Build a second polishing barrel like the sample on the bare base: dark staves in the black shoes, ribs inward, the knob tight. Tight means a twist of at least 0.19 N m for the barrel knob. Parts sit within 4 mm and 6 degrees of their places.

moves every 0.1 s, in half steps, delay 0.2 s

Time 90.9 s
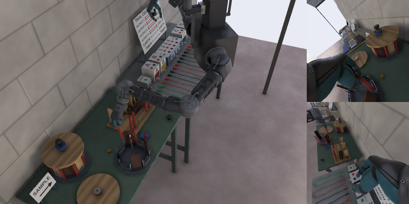C545 R494734684545588483413539471013t515527625i515566626m506543574r490540566e538734760 L433798506500600499545500589006t516460622i523438624m504440622r490460566e530761500

L504502499500500502500
L508504501499500504500
L510506501499500506500
L508506503
L504508501500500502500
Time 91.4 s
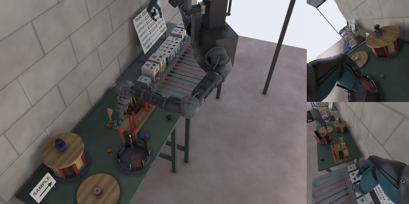C545 R494734684545588483413539471013t515527625i515566626m506543574r490540566e538734760 L434798506499600499545501589006t516460622i523438624m504440622r490460566e531762499

L502510500
L500512500
L500512500
L500512500
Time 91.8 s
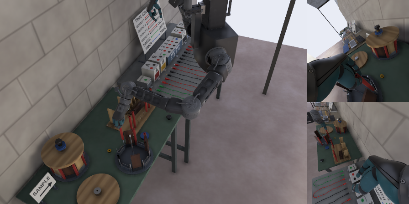C545 R494734684545588483413539471013t515527625i515566626m506543574r490540566e538734760 L435800506497600499545503589006t516460622i523438624m504440622r490460566e533763498

L500514500
hold
hold
hold
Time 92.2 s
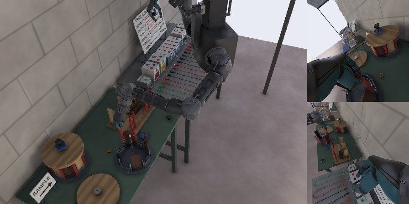C545 R494734684545588483413539471013t515527625i515566626m506543574r490540566e538734760 L435802506497600499545503589006t516460622i523438624m504440622r490460566e533764498

L500510500500500502500
L502522500
L504538499
L502548500
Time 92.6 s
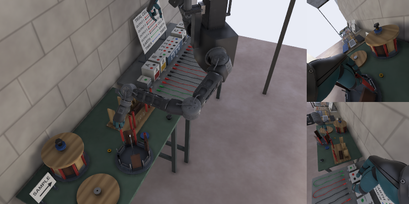C545 R494734684545588483413539471013t515527625i515566626m506543574r490540566e538734760 L435804506496600499545503589006t516460622i523438624m504440622r490460566e533764498

L500558500
L500558500e503514504
L500548500
L500536498
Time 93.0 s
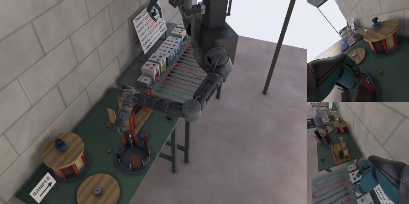C545 R494734684545588483413539471013t515527625i515566626m506543574r490540566e538734760 L435814506496600499545503589006t516460622i523438624m504440622r490460566e534768499

L500522498
hold
hold
hold
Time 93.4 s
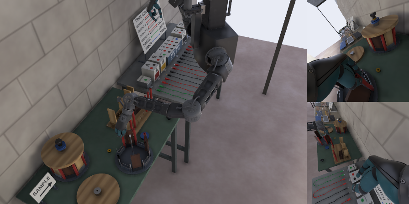C545 R494734684545588483413539471013t515527625i515566626m506543574r490540566e538734760 L435821506496600499545503589006t517460622i523439624m504440622r490460566e535770499

Lt500493498i500504499m500503499
L502496498t500498500i500501500m500501500
L500476498t500501500i500499500m500499500
L502454502t500503500i500497500m500497500
L509444521500506500500i500496500m500496500
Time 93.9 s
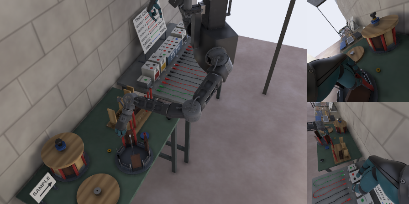C545 R494734684545588483413539471013t515527625i515566626m506543574r490540566e538734760 L435821506496600499545503589006t517461623i523439624m504441622r490460566e535770499

L519452546500514500500t500502500
L534472578500524498500t499506500i500499500m501499501
L543488599500534498500t499507501m501498502e516498488
L549498612500544498500t499507501i500499500m502497502
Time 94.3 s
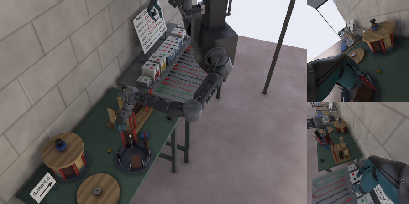C545 R494734684545588483413539471013t515527625i515566626m506543574r490540566e538734760 L437811510496600499549503587013t517464623i523435625m504437622r490460566e536767498

L549498614502550498500t499505501
L549498616501554496500i501499501m501498501
L549498616499556496500i501499501
L549500616500556498500t500501500e500500500
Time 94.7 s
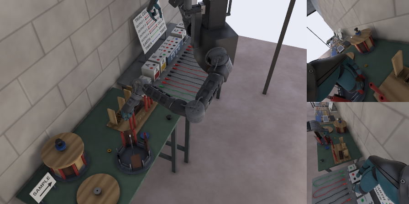C545 R494734684545588483413539471013t515527625i515566626m506543574r490540566e538734760 L446809532497600499572503570023t515471624i523434625m506434624r490460566e539768495

L551500616500554498500
L551498614500552498500
L549498614500548498500
L546506607500540498500
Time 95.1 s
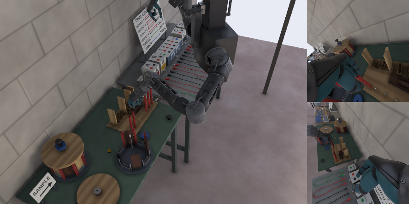C545 R494734684545588483413539471013t515527625i515566626m506543574r490540566e538734760 L456809556498600499593502537025t515473624i524433626m506433625r490460566e539769496

L540516591500530498500
L527536561502518498500e485516520
L513550531502508498500
L503550510
